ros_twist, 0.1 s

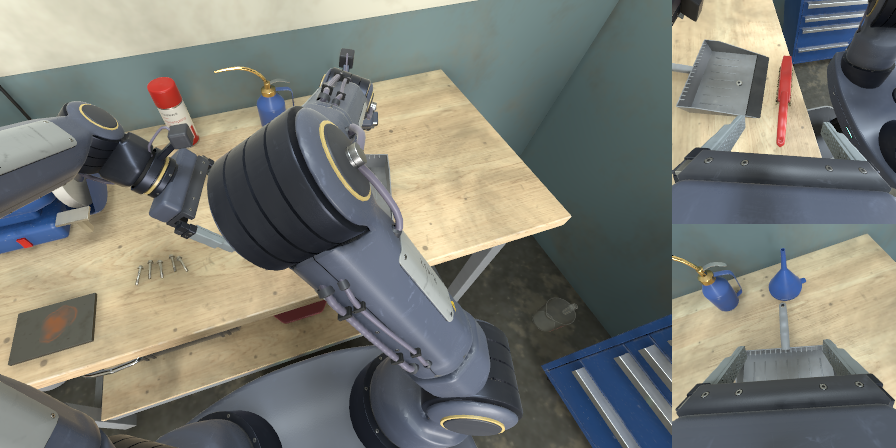R 587 -213 166, 61 -19 -77, -29 -96 0, 110. L 403 38 188, -19 -63 -76, -96 29 0, 110. Camera 40 -22 644, 53 -18 -83, -31 -95 0

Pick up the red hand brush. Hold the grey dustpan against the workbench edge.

finished: true
